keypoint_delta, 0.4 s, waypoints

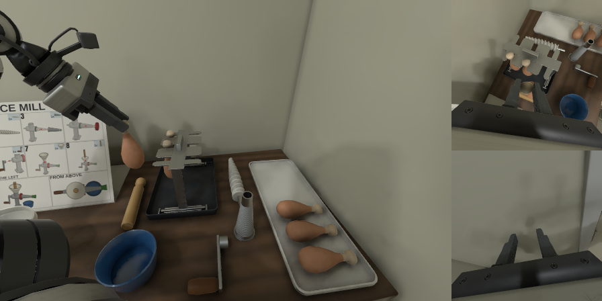R 279 -99 -97, 83 43 35, 27 25 -93, 40. L -233 160 377, 46 81 37, 35 21 -91, 25. Base. Head 36 32. Camera 412, 0 53 85, 100 0 0

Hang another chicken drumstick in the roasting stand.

R500500500 L547563494453524488458526481 B500500500
